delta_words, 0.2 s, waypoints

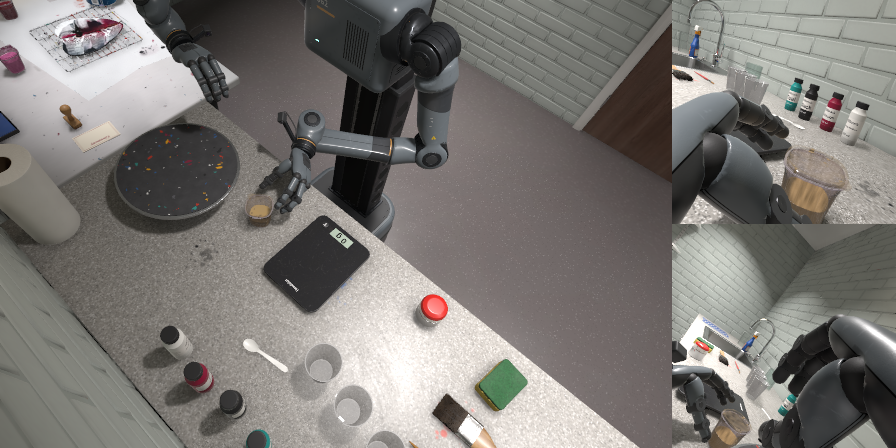R -219 720 784, 42 71 -57, 41 -71 -58, 36, tips 16 21 124, 26 73 125, 6 73 124, -15 74 121. L -80 867 601, -67 46 -58, -49 31 81, 89, tips 17 5 124, 28 -100 125, 6 -100 125, -13 -40 67. Camera 928, 8 85 52, 100 -9 0

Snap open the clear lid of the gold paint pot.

R right 0t500500500i500499500m500500500r500500500 L left 12 down 13 near 17 tipnear 3 cw 3 tipleft 1 open 1t500501500i501499500m500500500r500500500
